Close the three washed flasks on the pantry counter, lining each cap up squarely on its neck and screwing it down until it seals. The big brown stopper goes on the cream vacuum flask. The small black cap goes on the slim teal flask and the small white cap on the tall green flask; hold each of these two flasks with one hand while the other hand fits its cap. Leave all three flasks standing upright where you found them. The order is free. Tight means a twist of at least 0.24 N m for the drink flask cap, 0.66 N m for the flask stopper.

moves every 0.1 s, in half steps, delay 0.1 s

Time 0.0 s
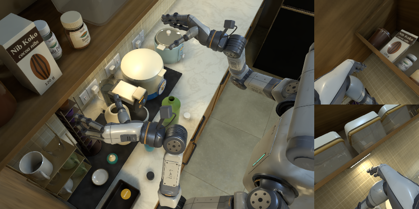C557 R504629406402517486482476595096t515488623i521606624m504606625r487607622l472604602e583689405 L455631332435506576576513563096t515512623i521394624m504394625r487393622l472396602e506691277

hold
Lt500501499i500498499
Lt500508497i500491496m500495498r500498499
Lt499515492i500484491m500490494r500492495l499495497
Lt501520487i500478485m500481487r500485490l499489492
Lt501517486m500481486r500483488l498482484
Lt499510491i500490490l499487487
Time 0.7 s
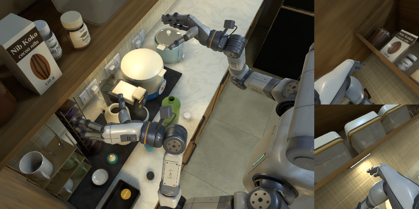C557 R504629406402517486482476595096t515488623i521606624m504606625r487607622l472604602e583689405 L455631332435506576576513563096t515526616i521381618m504384619r487386617l471391599e506691277

Lt499506494i500495494m500493494r500492494
Lr500494495l499496495
Lm500499499l499497496
Le506506510
Ll499497496e515516528
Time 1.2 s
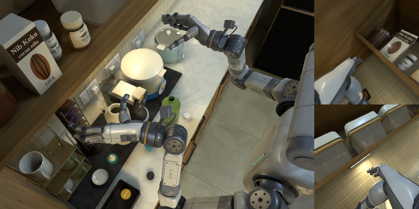C557 R504629406402517486482476595096t515488623i521606624m504606625r487607622l472604602e583689405 L455631332435506576576513563096t515536606i521370607m504369608r487370605l470378587e506691277

Le522522540
Le525522546
Rt500502501i500498501m500498500r500498500l500498501 Lt500498502i500502502m500503502r500502502l501501501e526518543
R496522486507492496500t500512501i500488501m500488500r500488500l500491505 L512526500502504499500t500491508i500512510m500512510r500512510l502512511e525528499
R492550467515484491500t500511501l500492504 L528562500503512498500t500488510m500512510r500512510l502512511e536548452
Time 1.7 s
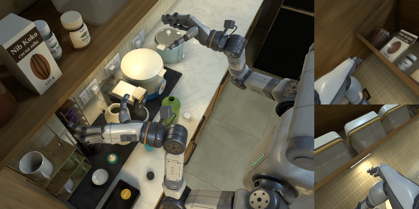C557 R504629406402517486482476595096t515488623i521605624m504606625r487606622l472604603e583689405 L455631332436506576576513563096t515536607i521371607m504370609r487370605l470378587e511695287

R489568455521478488500t500513500i500488500m500488500r500489500l501493503 L540586497505516497500t500489508i500513509m500512509r500513509l501512510e557564435
R487572452523476484500t500511500i500489500m500488500r500488500l501489503 L545594494505516497500t500492505i500513508m500513508r500513508l500512508e576566433
R487576452523474484500t500511500i500490500m500488500r500488500l500494502 L549596492502514496500i500512507m500513507r500512507l500512507e589560427
R487574452524474485500t500509500i500496500m500498500r500493500l499496501 L549596489502514496500t500496502i500511506m500512505r500511505e598548422
R487576452524476485500t500501500i500499500m500499500r500499500l499500499 L550596486503512498500t500496502i500511504m500512502r500512502l500503502e607538419
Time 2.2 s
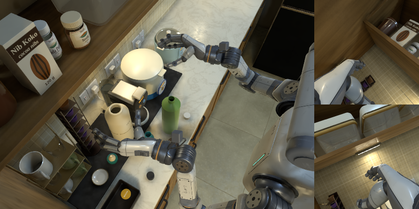C557 R502647395409532472461463584064t515507624i521585626m504586625r488586622l473586610e595695404 L466653331446505584584509554096t515522618i521390622m504390623r487390620l472400604e528711271

R487574452521476485500t500508500i500495500m500497500r500499500l499500499 L551594483503512498500t500493504i500510502m500511500r500512500l500502501
R487574452521476485500t500499500i500499500m500499500l499503499 L551594483502512496500t500492504i500508501m500505500r500505500
R487574452523474484500t500508500i500496500m500498500l499503498 L551596481502510496500t500488504i500505500m500505500r500505500
R487574452523474484500t500498500i500501500m500499500 L551594481503510498500t500487502i500504500e622482447
R486574450523476484500t500498500 L551596481502510499500t500490501e621472460
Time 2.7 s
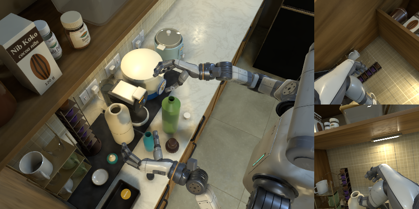C557 R498668381423551461438454563055t515513624i521582626m504584625r488583622l473582611e602697404 L480678327455503589589506545093t515512623i521404626m504403625r487403622l473405607e560716252

R486574450522476487500 L551594481502508499500t500494500e616470483
R486574450522476487500 L553594480503508498500t500495501i500502500m500502500e613466504
R487574452523476484500 L553592480501510497500t500498500i500500499m500501500e602464522
R486572450523476484500 L555592478501510497500i500499500e590466532
R485574448521474485500 L554590477502508499500i500499500e568470531
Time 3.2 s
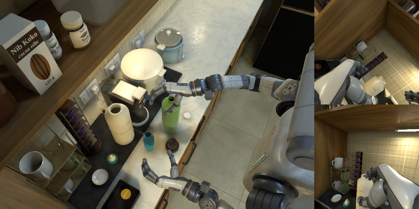C557 R495689367441569459419453536056t515512624i521582626m504583625r488583622l473582611e601696404 L495704322463502593593503537077t515499625i521408625m504407625r487406622l473405607e591707249

R485574448522474487500 L555590478502508499500e543476516
R485574448524476485500 L553590475502508499500e522482498
R485574448524476485500 L553588475503508498500e505490485
R485574448523476484500 L549584477502508499500e496496486
R485574448521476485500 L546578479502506499500e492502491
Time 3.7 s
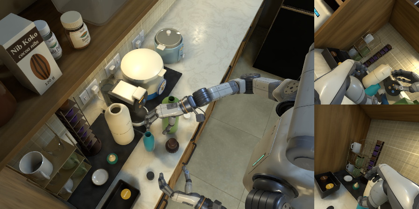C557 R492710353461585464408460506056t515512624i521582626m504583625r488583622l473582611e591696402 L510728315469501595595501531078t515500624i521407625m504407625r487406622l473405607e602701252

R485574448522476487500 L531554486502504499500e489504490
R487576447524476485500 L516530492e489504490
R487574447522476487500 L505512497500502500500
R487574447521476485500 L503504501
R485574448524476485500
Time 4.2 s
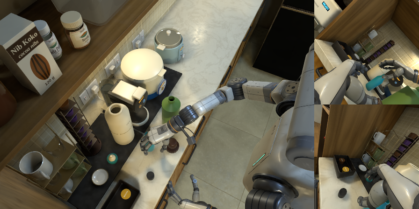C557 R489731339481595477406475477056t515512624i521582626m504583625r488583622l473582611e577697395 L518741311472500596596500528078t515500624i521407625m504407625r487406622l473405607e600702250

R485574448524476485500 L500500500
R488574449522476487500
R488570449521478488500
R491552461515484491500
R494530478509490495500
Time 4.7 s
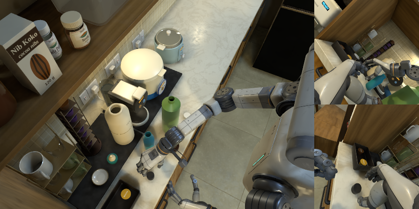C557 R486752326497600496412496453056t515512624i521582626m504583625r488583622l473582611e562696380 L518741312473500596596500527078t515500624i521407625m504407625r487406622l473405607e600702250

R498514492503496498500
hold
R500500500500500500500
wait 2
R495514508
R491534517
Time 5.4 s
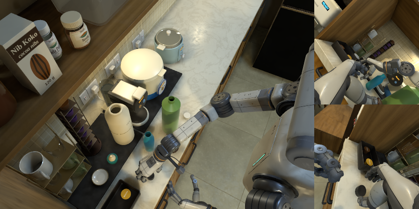C557 R485756323500600500414500449056t515512624i521582626m504583625r488583622l473582611e559696375 L518741312473500596596500527078t515500624i521407625m504407625r487406622l473405607e600702250

R493544516
R497544507e495502484
R498536501e493496488
R498524501e493496492
R500512500e495498496
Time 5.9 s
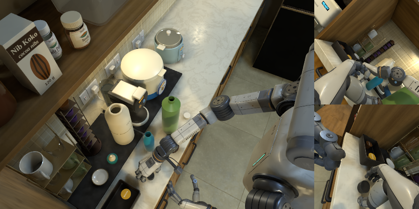C557 R484766326500600500414500449056t515512624i521582626m504583625r488583622l473582611e558696372 L518741312473500596596500527078t515500624i521407625m504407625r487406622l473405607e600702250

hold
R500500500
Rt500502500i500498500m500497500r500498500l499507498
Rt500512500i500488500m500488500r500488500l499497498
Rm500488500r500488500
Rt500511500i500488500m500488500r500488500
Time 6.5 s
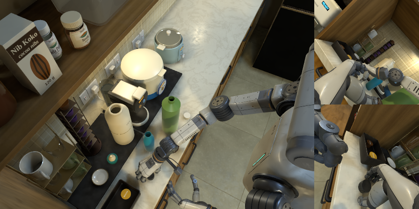C557 R484768326500600500414500449050t515515625i521579626m504579626r488580622l473584611e558696371 L518741312473500596596500527078t515500624i521407625m504407625r487406622l473405607e600702250

Rt500510500i500488500m500488500r500487500l500492499
Rt500504500i500499500m500494500r500494500l500489500
Rt500503499i500497499m500499499r500494500l500487500
Rt502519495i499491497m500498498
Rt503532488i499482494m500493496
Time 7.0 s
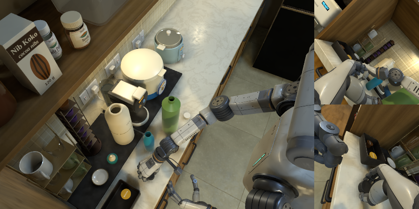C557 R484768325500600500414500449031t515522625i521569626m504567626r488564622l472568609e558696371 L518741312473500596596500527078t515500624i521407625m504407625r487406622l473405607e600702250

Rt504537485i499478493m500490496
Rm501489496
Ri499476492m501487496r500499500l500498500
hold
Rm501486495
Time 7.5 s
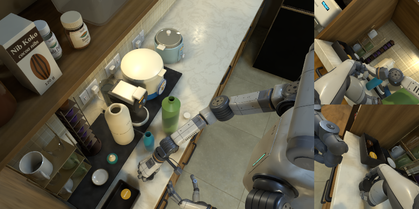C557 R484768326500600500414500449027t515527624i521570626m504568626r488562622l472564609e558696371 L518741312473500596596500527078t515500624i521407625m504407625r487406622l473405607e600702250

hold
hold
R500478500
R499448503500498500500
R499422514500492500500
R500408528500486500500
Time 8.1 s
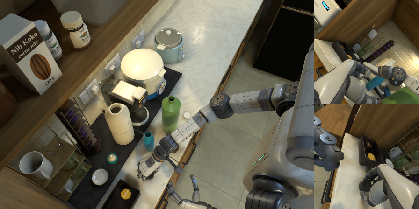C557 R484762326500600500414500448027t515527624i521569626m504568626r488561622l472562609e558694374 L518741312473500596596500527078t515500624i521407625m504407625r487406622l473405607e600702250

R499404538500480500500 L484502517e485512502
R498404543499476498500 L462508542e464530510
R501408551501472497500 L445512559e453540526
R502412557502468499500 L439512565e451542539
R502426562500466500500 L439512565e451540546
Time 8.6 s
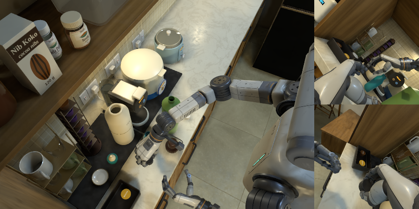C557 R484737336500600500426500433027t515527624i521569626m504568626r488561622l472562609e557683389 L511743319473500596596500527078t515500624i521407625m504407625r487406622l473405607e594707253

R502442564499464498500 L439512565e448536550
R500464566499464498500 L439512565e441530545
R501484567500464500500 L440512562e437526543
R504504556500466500500 L453510550e450518533
R502512546502472499500 L469506533e464510522
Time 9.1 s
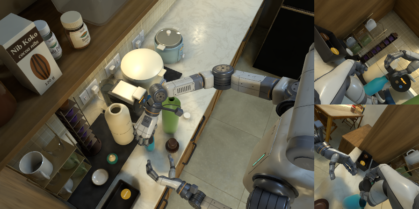C557 R484723353500600500452500412027t515527624i521569626m504568626r488561622l472562609e557675394 L494746337473500596596500527078t515500624i521407625m504407625r487406622l473405607e578717265

R500512528502484499500 L484504517
L494502506
R501502502500498500500 L498500501
hold
hold
